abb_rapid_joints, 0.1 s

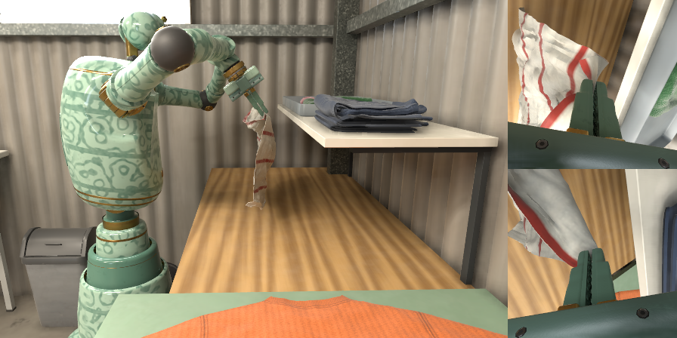R joints 138 60 -108 132 -131 101 -41, 465 -262 1136, 57 -10 -81, 80 -14 58, 2. L joints 84 31 -48 117 110 -139 18, 531 135 1137, 60 -11 -79, 78 -14 61, 2. Torso joints 304. Base. Camera 225 -1365 1229, 18 96 -23, 98 -19 0
T_ROB_R: MoveAbsJ [138.3,60.5,-107.8,132.0,-130.6,100.8,-40.8], vmax, fine, tool0;
T_ROB_R: g_MoveTo 2.3;
T_ROB_L: MoveAbsJ [84.1,31.2,-48.3,117.1,109.7,-138.6,17.5], vmax, fine, tool0;
T_ROB_L: g_MoveTo 2.2;
Set_torso [304.0];
Set_base [0.0,0.0,0.0];

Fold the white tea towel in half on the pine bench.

T_ROB_R: MoveAbsJ [137.2,61.9,-109.1,133.0,-135.5,98.6,-39.4], vmax, fine, tool0;
T_ROB_R: g_MoveTo 5.4;
T_ROB_L: MoveAbsJ [78.4,29.3,-44.1,117.8,101.4,-137.9,12.9], vmax, fine, tool0;
T_ROB_L: g_MoveTo 0.0;
Set_base [0.0,-0.1,0.0];
